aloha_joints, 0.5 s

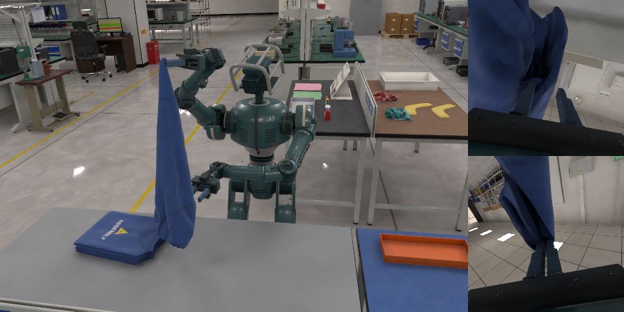R joints 128 14 -75 56 17 -90 52, 598 -233 1619, 78 -62 8, 62 79 1, 5. L joints 67 -10 -83 75 -19 -72 84, 585 -185 1100, 97 -21 -9, 21 98 0, 38. Torso joints 445. Base. Camera 1876 243 1875, -89 -18 -41, -18 98 -4
[1.162, -0.183, -1.443, 1.308, -0.324, -1.248, 1.459, 0.34, 2.234, 0.243, -1.317, 0.984, 0.302, -1.570, 0.914, 0.05, 0.445, 0.000, 0.000, 0.000]

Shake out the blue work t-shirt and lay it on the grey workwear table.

[1.166, -0.194, -1.438, 1.270, -0.324, -1.220, 1.462, 0.34, 2.234, 0.243, -1.318, 0.985, 0.300, -1.570, 0.914, 0.06, 0.445, 0.000, 0.000, 0.000]
